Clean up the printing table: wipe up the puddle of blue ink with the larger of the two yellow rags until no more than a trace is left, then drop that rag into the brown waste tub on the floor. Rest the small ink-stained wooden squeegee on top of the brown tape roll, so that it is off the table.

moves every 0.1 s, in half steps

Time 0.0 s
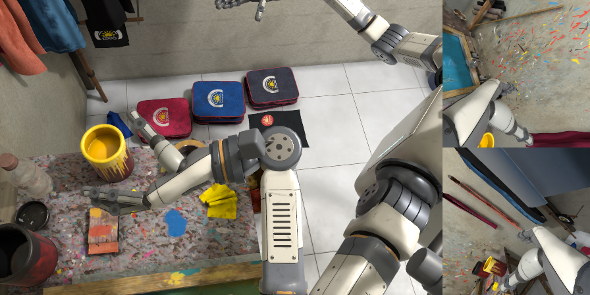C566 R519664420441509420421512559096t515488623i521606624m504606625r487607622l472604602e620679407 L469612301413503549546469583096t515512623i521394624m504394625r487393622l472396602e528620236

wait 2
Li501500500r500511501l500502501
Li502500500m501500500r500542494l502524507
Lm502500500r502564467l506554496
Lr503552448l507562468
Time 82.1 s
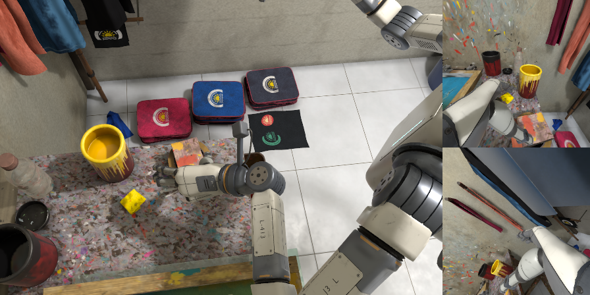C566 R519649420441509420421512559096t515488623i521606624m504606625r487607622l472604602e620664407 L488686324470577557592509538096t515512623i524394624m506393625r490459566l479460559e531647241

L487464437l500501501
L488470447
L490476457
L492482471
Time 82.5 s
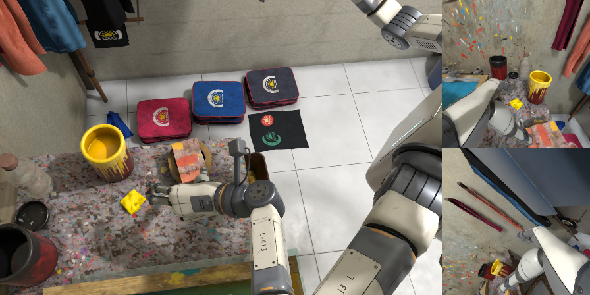C566 R519649420441509420421512559096t515488623i521606624m504606625r487607622l472604602e620664407 L486681314470577557592509538096t515512623i524394624m506393625r490460566l478461560e527619236

hold
L499498496
L499500498
hold
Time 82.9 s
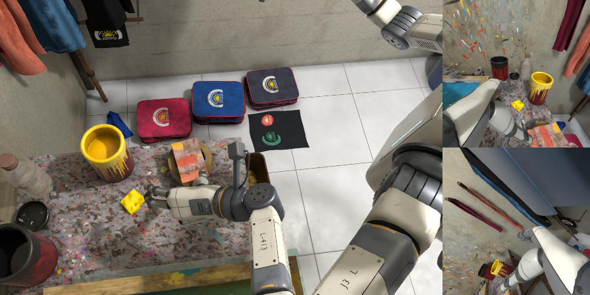C566 R519649420441509420421512559096t515488623i521606624m504606625r487607622l472604602e620664407 L486680313470577557592509538096t515512623i524394624m506393625r490460566l478461560e526612237

hold
hold
hold
hold
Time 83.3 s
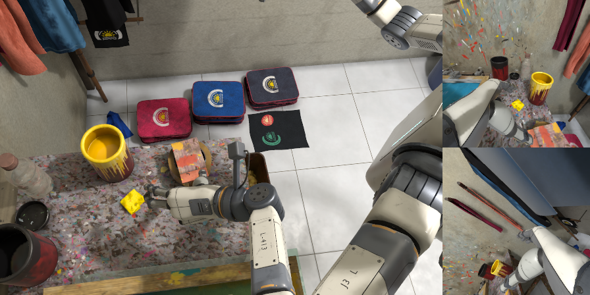C566 R519649420441509420421512559096t515488623i521606624m504606625r487607622l472604602e620664407 L486680313470577557592509538096t515512623i524394624m506393625r490460566l478461560e526612237

hold
hold
hold
hold
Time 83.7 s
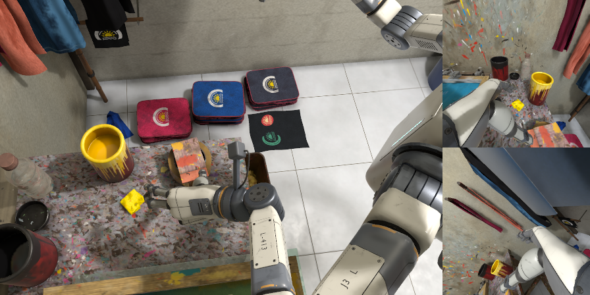C566 R519649420441509420421512559096t515488623i521606624m504606625r487607622l472604602e620664407 L486680313470577557592509538096t515512623i524394624m506393625r490460566l478461560e526612237

hold
hold
hold
hold
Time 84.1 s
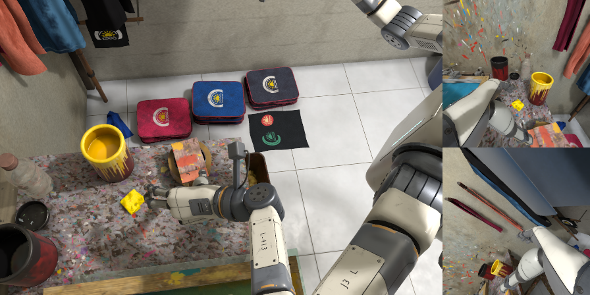C566 R519649420441509420421512559096t515488623i521606624m504606625r487607622l472604602e620664407 L486680313470577557592509538096t515512623i524394624m506393625r490460566l478461560e526612237

hold
hold
hold
hold
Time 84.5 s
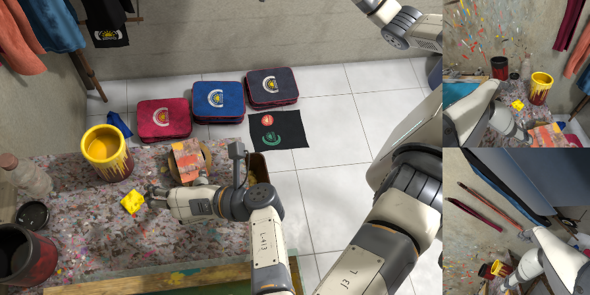C566 R519649420441509420421512559096t515488623i521606624m504606625r487607622l472604602e620664407 L486680313470577557592509538096t515512623i524394624m506393625r490460566l478461560e526612237

hold
hold
hold
hold
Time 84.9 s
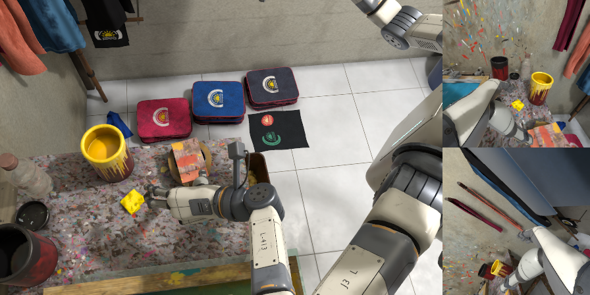C566 R519649420441509420421512559096t515488623i521606624m504606625r487607622l472604602e620664407 L486680313470577557592509538096t515512623i524394624m506393625r490460566l478461560e526612237

hold
hold
hold
hold
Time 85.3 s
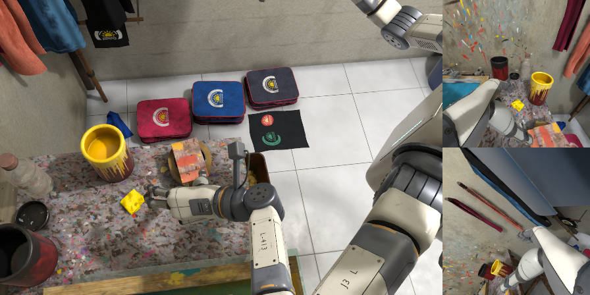C566 R519649420441509420421512559096t515488623i521606624m504606625r487607622l472604602e620664407 L486680313470577557592509538096t515512623i524394624m506393625r490460566l478461560e526612237

hold
hold
hold
hold
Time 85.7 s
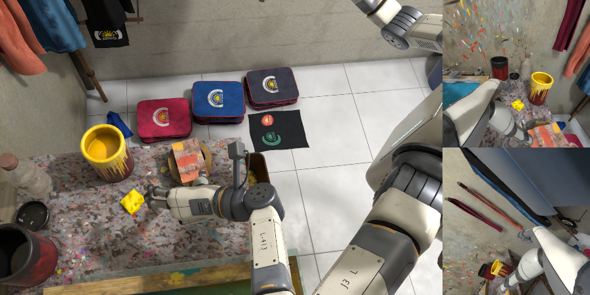C566 R519649420441509420421512559096t515488623i521606624m504606625r487607622l472604602e620664407 L486680313470577557592509538096t515512623i524394624m506393625r490460566l478461560e526612237

hold
hold
hold
hold
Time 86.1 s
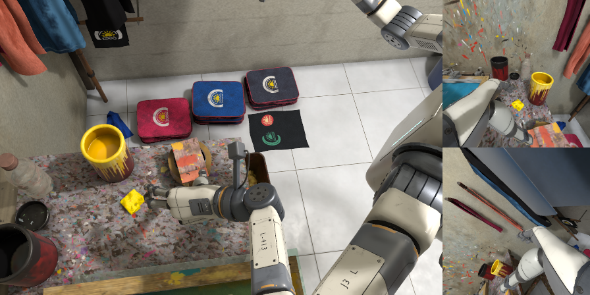C566 R519649420441509420421512559096t515488623i521606624m504606625r487607622l472604602e620664407 L486680313470577557592509538096t515512623i524394624m506393625r490460566l478461560e526612237

hold
hold
hold
hold
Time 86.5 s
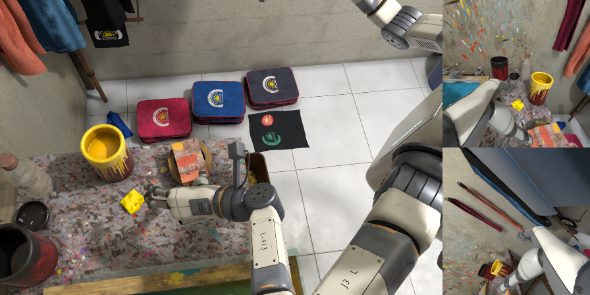C566 R519649420441509420421512559096t515488623i521606624m504606625r487607622l472604602e620664407 L486680313470577557592509538096t515512623i524394624m506393625r490460566l478461560e526612237

done
